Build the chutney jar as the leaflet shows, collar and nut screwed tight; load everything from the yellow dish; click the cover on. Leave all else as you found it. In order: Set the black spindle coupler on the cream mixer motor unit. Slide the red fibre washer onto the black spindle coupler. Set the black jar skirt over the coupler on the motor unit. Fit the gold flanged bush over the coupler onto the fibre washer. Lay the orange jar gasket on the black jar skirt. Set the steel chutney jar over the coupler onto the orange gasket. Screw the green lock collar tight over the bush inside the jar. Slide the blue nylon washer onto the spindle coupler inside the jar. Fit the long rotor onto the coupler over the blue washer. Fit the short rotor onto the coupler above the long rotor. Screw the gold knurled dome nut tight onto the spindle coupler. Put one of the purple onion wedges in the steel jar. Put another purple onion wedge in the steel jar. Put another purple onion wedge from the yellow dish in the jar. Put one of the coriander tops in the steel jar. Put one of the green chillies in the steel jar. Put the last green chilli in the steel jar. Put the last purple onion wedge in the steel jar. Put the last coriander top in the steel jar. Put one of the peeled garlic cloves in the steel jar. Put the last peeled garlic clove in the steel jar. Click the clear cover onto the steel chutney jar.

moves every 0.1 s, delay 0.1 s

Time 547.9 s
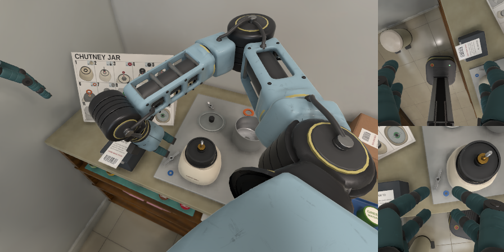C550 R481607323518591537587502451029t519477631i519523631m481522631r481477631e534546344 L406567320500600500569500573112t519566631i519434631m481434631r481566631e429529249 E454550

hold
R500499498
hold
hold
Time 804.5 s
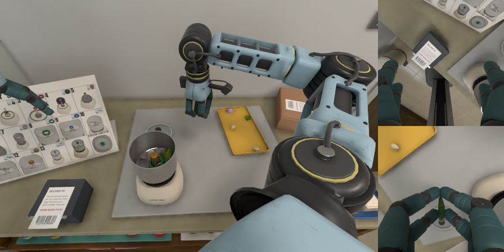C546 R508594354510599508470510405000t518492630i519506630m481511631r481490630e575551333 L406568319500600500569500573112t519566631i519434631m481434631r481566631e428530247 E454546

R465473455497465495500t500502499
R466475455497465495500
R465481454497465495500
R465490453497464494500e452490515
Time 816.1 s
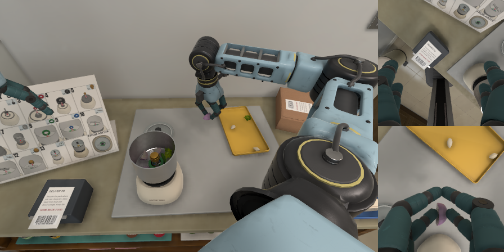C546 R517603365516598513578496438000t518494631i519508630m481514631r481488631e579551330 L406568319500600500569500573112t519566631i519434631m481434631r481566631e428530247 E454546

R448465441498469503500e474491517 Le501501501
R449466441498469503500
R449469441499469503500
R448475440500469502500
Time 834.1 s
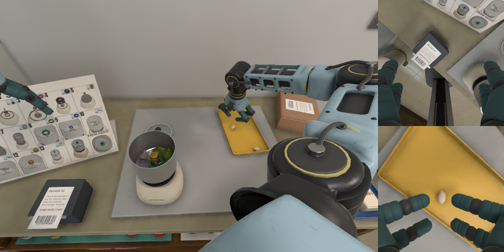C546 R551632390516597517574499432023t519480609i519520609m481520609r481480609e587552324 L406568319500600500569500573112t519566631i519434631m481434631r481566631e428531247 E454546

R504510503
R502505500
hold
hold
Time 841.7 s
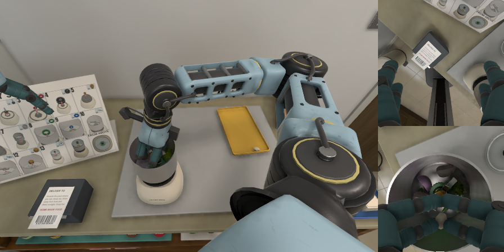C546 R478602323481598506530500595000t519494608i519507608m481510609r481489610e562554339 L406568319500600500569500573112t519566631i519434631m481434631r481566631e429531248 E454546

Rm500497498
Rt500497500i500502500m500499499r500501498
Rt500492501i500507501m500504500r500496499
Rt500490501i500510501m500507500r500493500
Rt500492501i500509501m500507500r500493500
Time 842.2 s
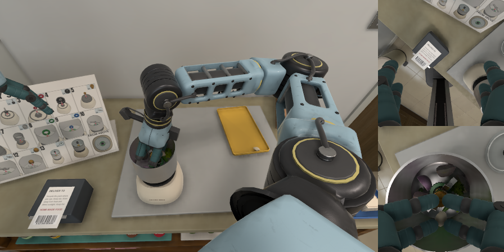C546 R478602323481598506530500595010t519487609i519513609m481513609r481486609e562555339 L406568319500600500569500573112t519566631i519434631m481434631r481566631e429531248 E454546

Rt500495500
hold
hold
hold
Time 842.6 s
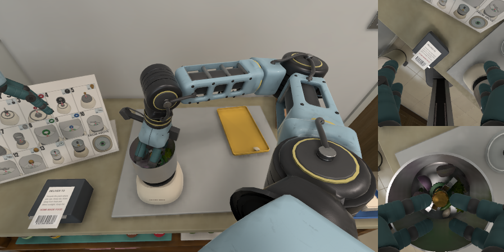C546 R478602323481598506530500595020t519482609i519518609m481518609r481482609e562555339 L406568319500600500569500573112t519566631i519434631m481434631r481566631e429531248 E454546

hold
R503491499500502500500t500498500i500502500m500502500r500498500
R507483501499507499500
R517477505496517498500
R527476510494528496500
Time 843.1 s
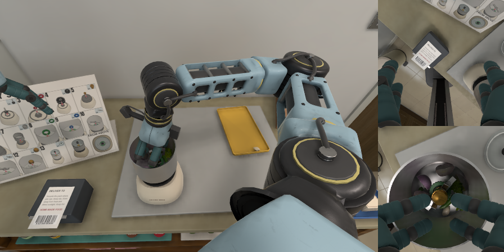C546 R479599324482598506534501594023t519480609i519520609m481519609r481480609e564553339 L406568319500600500569500573112t519566631i519434631m481434631r481566631e429531248 E454546

R538483514492538494500
R546492517491545493500
R550502518491549492500
R551509518492551491500
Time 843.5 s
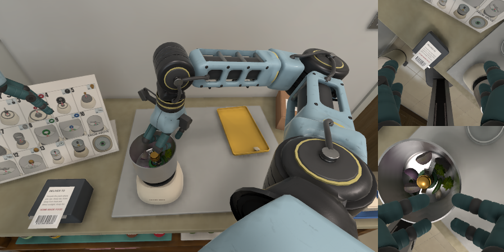C546 R491594329489599503568505573024t519480609i519520609m481520609r481480609e574551334 L406568319500600500569500573112t519566631i519434631m481434631r481566631e429531248 E454546

R551516518494551490500
R551520517495551489500
R551523517497551489500
R551524517498550489500
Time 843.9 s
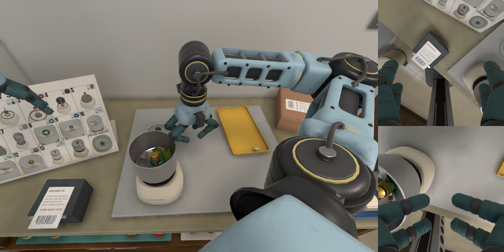C546 R507599335499600499597501526024t519480609i519520609m481520609r481480609e584550326 L406568319500600500569500573112t519566631i519434631m481434631r481566631e429531248 E454546

R551524516500550489500e523497478
R552524516501550488500e520498479
R552524516503550487500
R552524516504549487500
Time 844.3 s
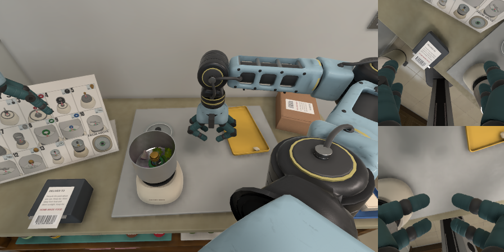C546 R523607340510599495595489472024t519480609i519520609m481520609r481480609e591549319 L406568319500600500569500573112t519566631i519434631m481434631r481566631e428531248 E454546

R552524515505549487500
R552524515506548486500
R552524514507548486500
R552524514509548485500
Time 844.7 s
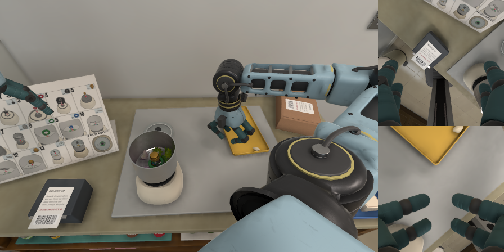C546 R539615346520598491566480427024t519480609i519520609m481520609r481480609e595547314 L406568319500600500569500573112t519566631i519434631m481434631r481566631e428531248 E454546

R552524514510547485500e505498493
R553524514511547484500e504500495
R552523514512546484500
R551523513513544484500
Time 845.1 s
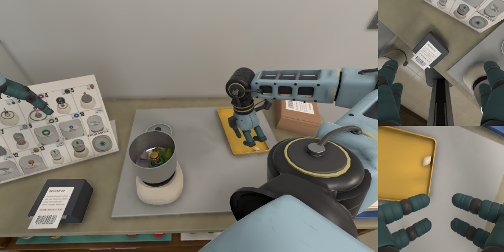C546 R556623350530595488517482403024t519480609i519520609m481520609r481480609e596547312 L406568319500600500569500573112t519566631i519434631m481434631r481566631e428531247 E454546

R546523511513540485500
R539522509512533487500
R527521506509523491500
R516519504506514494500
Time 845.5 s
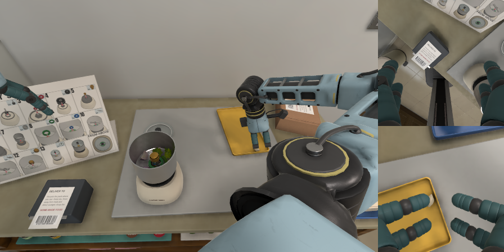C546 R570631354539591485474495404024t519480609i519520609m481520609r481480609e596547313 L406568319500600500569500573112t519566631i519434631m481434631r481566631e427531247 E454546

R508513501504507497500
R504507500
hold
hold
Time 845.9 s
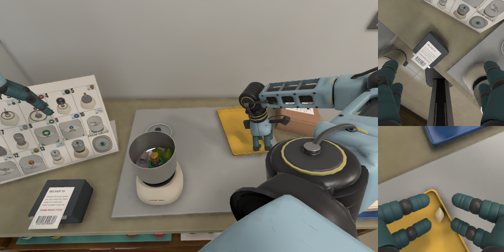C546 R573635355541590485465500406024t519480609i519520609m481520609r481480609e595547314 L406568319500600500569500573112t519566631i519434631m481434631r481566631e428531247 E454546

R500499499500500500500
hold
hold
R500504499502500505500
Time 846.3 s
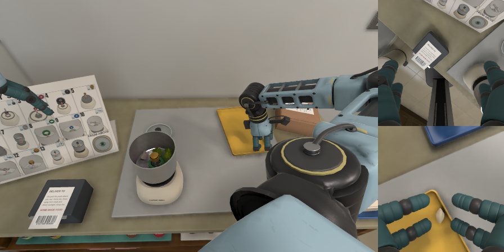C546 R573635355541590485465500406024t519480609i519520609m481520609r481480609e595547314 L406568319500600500569500573112t519566631i519434631m481434631r481566631e428531247 E454546

R500510500504500510500
R500515500505499514500
R500518501506499516500
R501518501505499512500
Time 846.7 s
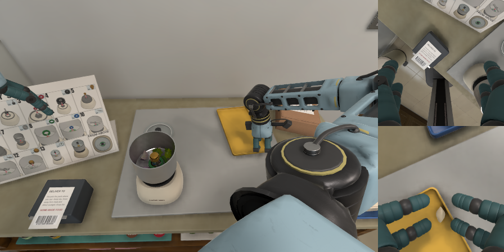C546 R573640356530595489465500406024t519480609i519520609m481520609r481480609e597546311 L406568319500600500569500573112t519566631i519434631m481434631r481566631e428531247 E454546

R501516502
R501513503
R502509505501500502500e498507504
R502507505
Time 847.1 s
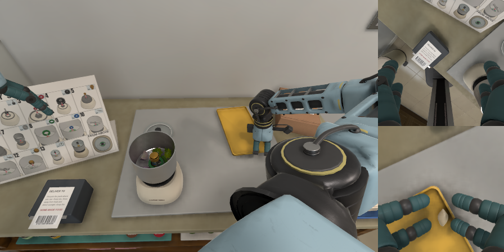C546 R573644357524597491466500406024t519480609i519520609m481520609r481480609e597547311 L406568319500600500569500573112t519566631i519434631m481434631r481566631e428531247 E454546

R503505506
R503505505
R503504505
hold
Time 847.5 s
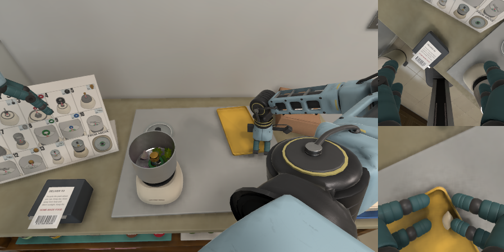C546 R574646359523597491465500406024t519480609i519520609m481520609r481480609e596548312 L406568319500600500569500572112t519566631i519434631m481434631r481566631e428531248 E454546

hold
R500500500
hold
Rt500505500i500495500m500495500r500505500
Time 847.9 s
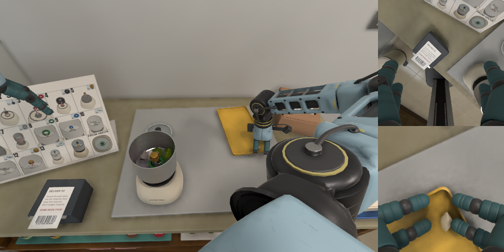C546 R574646360523597491466500406024t519480609i519520609m481520609r481480609e596548312 L406568319500600500569500573112t519566631i519434631m481434631r481566631e428531248 E454546

hold
Rt500505500i500495500m500495500r500505500
Rt500505500i500495500m500495500r500505500
Rt500505500i500495500m500495500r500505500
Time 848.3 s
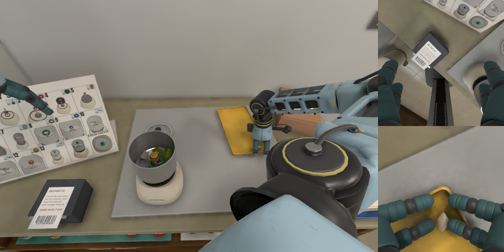C546 R574646360523597491465500406012t519486609i519514609m481514609r481485609e596548312 L406568319500600500569500573112t519566631i519434631m481434631r481566631e428531248 E454546

Rt500505500i500495500m500495500r500505500
Rt500505500i500495500m500495500r500505500
Rt500505500i500495500m500500499r500500499
Rt500505500i500495500r500499499
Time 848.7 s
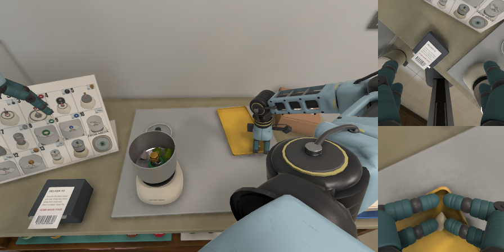C546 R574646360523597492465500406000t519492609i519509609m481511610r481489610e596548313 L406568319500600500569500573112t519566631i519434631m481434631r481566631e428531248 E454546

Rt500500499i500499499m500497498r500503498
Rt500500498i500498497m500494497r500506497
Ri500499497m500496498r500504498
Ri500497497m500495497r500505497
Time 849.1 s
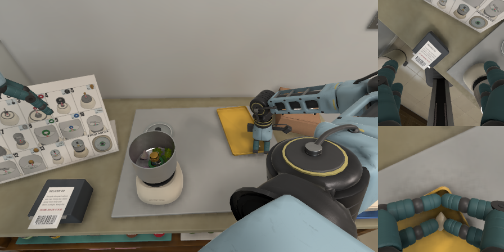C546 R574646360523597492465500406000t519493608i519507608m481511609r481489609e596548313 L406568319500600500569500573112t519566631i519434631m481434631r481566631e428531248 E454546

Ri500499499m500496498r500503498
R500498499
R500495499
R500490499
R500485498m500497498
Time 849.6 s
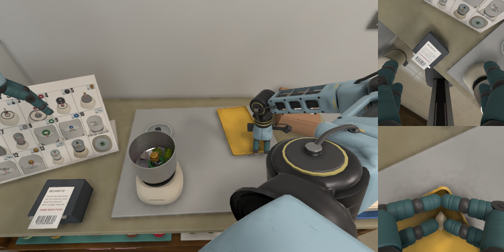C546 R574645360523597492465500406000t519493608i519507608m481509609r481490608e596548312 L406568319500600500569500573112t519566631i519434631m481434631r481566631e428531248 E454546

R499481496
R498478491
R496478487
R495481485m500498499
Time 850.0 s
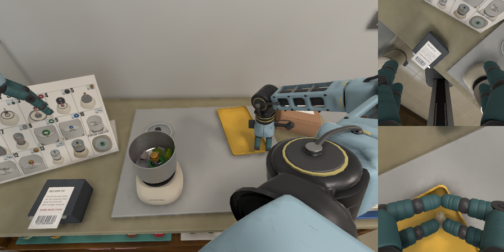C546 R574639358523597492465500406000t519493608i519507608m481509609r481490608e598546308 L406568319500600500569500573112t519566631i519434631m481434631r481566631e428531248 E454546

R496486487
hold
R499496495
Rr500502499
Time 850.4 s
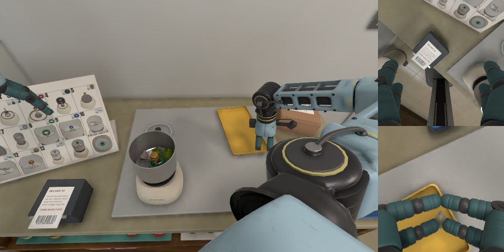C546 R572636356523597492466500406000t519493608i519507608m481509609r481490608e599544306 L406568319500600500569500573112t519566631i519434631m481434631r481566631e428531248 E454546

hold
hold
R494492499
R486485499
R470477501
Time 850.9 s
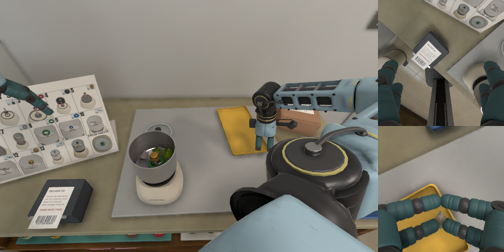C546 R572635355523597492466500406000t519493608i519507608m481509609r481490608e599544306 L406568319500600500569500573112t519566631i519434631m481434631r481566631e428531248 E454546

R454472502
R439468503
R429465502500500501500
R424463499
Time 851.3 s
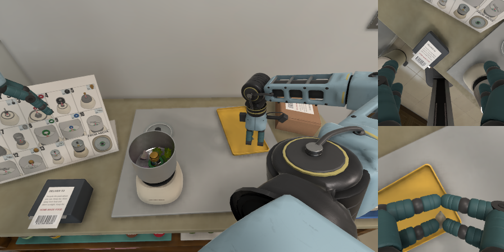C546 R557626356523597492466500406000t519493608i519507608m481509609r481490608e596546313 L406568319500600500569500573112t519566631i519434631m481434631r481566631e428531248 E454546

R422461495500500502500
R422460491
R422460486
R424460480501500501500
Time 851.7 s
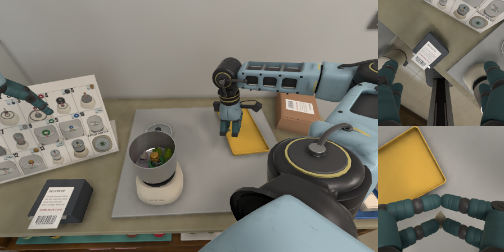C546 R533615355522597492466500406000t519493608i519507608m481509609r481490608e586550324 L406568319500600500569500573112t519566631i519434631m481434631r481566631e428531247 E454546

R425460475
R427460470501500502500
R429460464500500502500e444503532
R431462459e440498528 Le502501501
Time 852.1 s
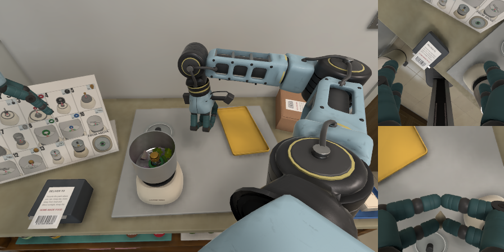C546 R510602348521598493466501406000t519493608i519507608m481509609r481490608e571553335 L406568319500600500569500573112t519566631i519434631m481434631r481566631e428531247 E454546

R432466454
R433478450500500501500
R436491448e435491513
R447508454500500502500
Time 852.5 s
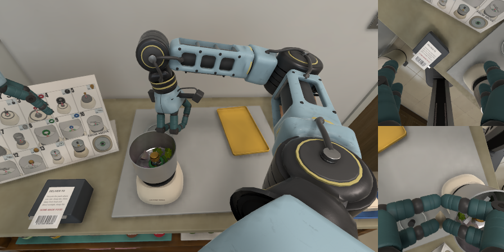C546 R489593335520598494466501406000t519493608i519507608m481509609r481490608e551552342 L406568319500600500569500572112t519566631i519434631m481434631r481566631e428531247 E454546

R461521464
R477526477
R489525488
R496517495
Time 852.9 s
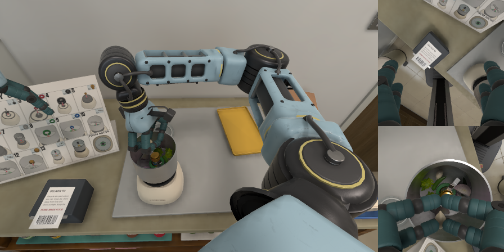C546 R478599325519598494466501406000t519493608i519507608m481509609r481490608e541553343 L407568319500600500569500573112t519566631i519434631m481434631r481566631e429531247 E454546

hold
hold
hold
R500500498
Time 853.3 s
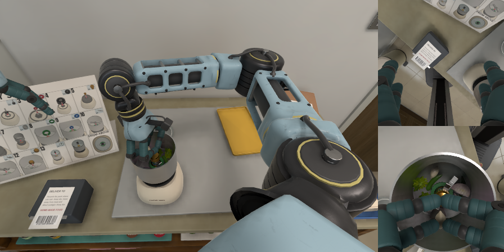C546 R477602324519598493466500406000t519493608i519507608m481509609r481490608e541554343 L407568319500600500569500573112t519566631i519434631m481434631r481566631e428530247 E454546

R500500498
hold
Rt500497501i500502501m500500499r500500499
Rt500492501i500507501m500505500r500495500
Rt500490501i500510501m500508500r500492501
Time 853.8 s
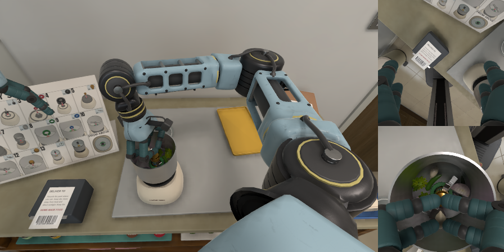C546 R477602324518598493466500406003t519490608i519509608m481510608r481489608e541554343 L407568319500600500569500573112t519566631i519434631m481434631r481566631e428531247 E454546

Rt500492501i500509501m500508501
hold
hold
Rm500501500
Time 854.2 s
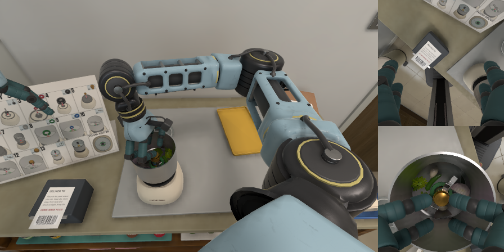C546 R477602324518598493466500406019t519482609i519518609m481518609r481482609e541554343 L407568319500600500569500573112t519566631i519434631m481434631r481566631e428531247 E454546

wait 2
R500493498
R500485498
R500475498
R500470498e496486499
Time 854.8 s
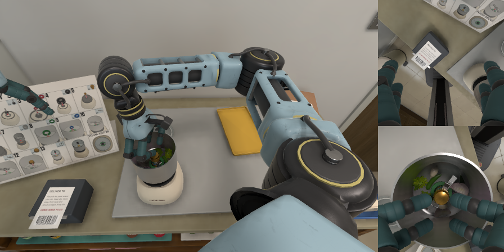C546 R477599324518598493466500406019t519482609i519518609m481518609r481482609e541553343 L407568319500600500569500573112t519566631i519434631m481434631r481566631e428531247 E454546

R500471499e497483500 Le504504502
R501477499e497483499
R501485499
R500492498
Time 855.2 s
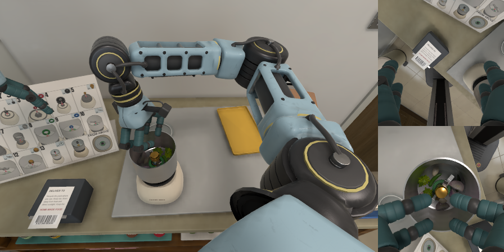C546 R477591324518598493466500406019t519482609i519518609m481518609r481482609e541547343 L407567319500600500569500572112t519566631i519434631m481434631r481566631e429531248 E454546

hold
hold
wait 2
Rt500494507i500506507m500505507r500495507
Rt500481518i500520518m500520518r500480518
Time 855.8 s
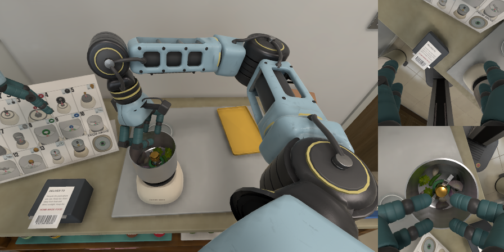C546 R477590324518598493466500406020t519482610i519518610m481518610r481482609e540547343 L407567319500600500569500573112t519566631i519434631m481434631r481566631e429531248 E454546

Rt500465520i500537521m500537521r500463521
Rt500461513i500538515m500538515r500462515
Rt500474505i500530505m500531505r500469505
Rm500517500
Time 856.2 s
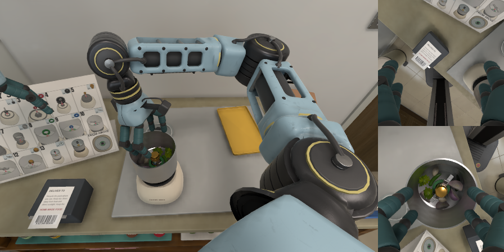C546 R477590324518598493466500406096t519442632i519555632m481555632r481446632e540547343 L407567319500600500569500573112t519566631i519434631m481434631r481566631e429531248 E454546

Rt500495499
Ri500503500
R500499499
R500497501t500499500
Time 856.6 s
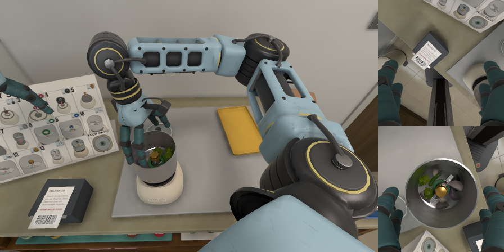C546 R477590324518598493466500406112t519434631i519566631m481566631r481434631e540547343 L407567319500600500569500573112t519566631i519434631m481434631r481566631e429531248 E454546

R500495503t500506500i500494500m500494500r500507500
R499494508500500501500t500513500i500488500m500488500r500513500
R499493512t500512500m500488500r500513500e503496500
R498495519501500502500t500512500i500490500m500489500r500512500e504491499
